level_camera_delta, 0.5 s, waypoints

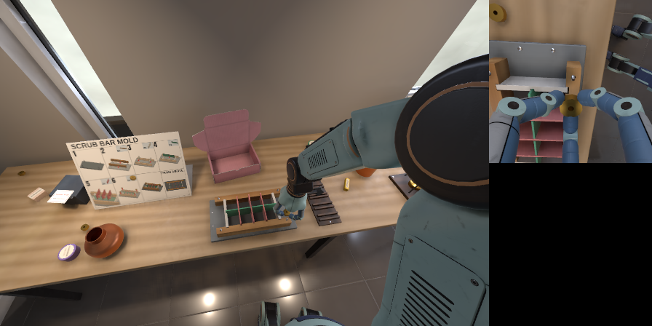R 157 623 290, 0 100 0, -31 0 -95, 19, tips 0 -17 146, 15 9 146, -16 9 146. Base. Head 8 50. Camera 746, 0 76 64, 100 0 0

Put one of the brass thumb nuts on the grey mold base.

R503521497500484500485t500509496i489495495m512492494
